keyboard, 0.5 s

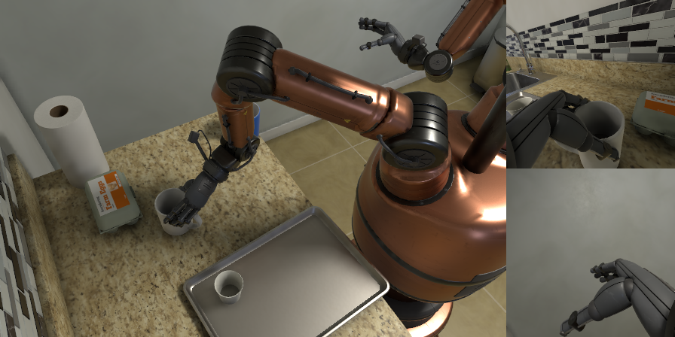R 298 663 1010, -99 10 13, 11 -19 98, 81, tips 13 -10 103, 18 89 104, 3 90 105, -11 90 102. L -187 823 557, -71 70 2, 12 9 99, 76, tips 13 5 105, 18 -87 105, 3 -80 105, -11 -79 102. Camera 905, 0 78 63, 100 0 0

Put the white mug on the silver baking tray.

L> d2 r18 s1 q1 x17 thumb -1 -2 0 index 0 4 0 middle 0 5 -1 ring 0 4 0
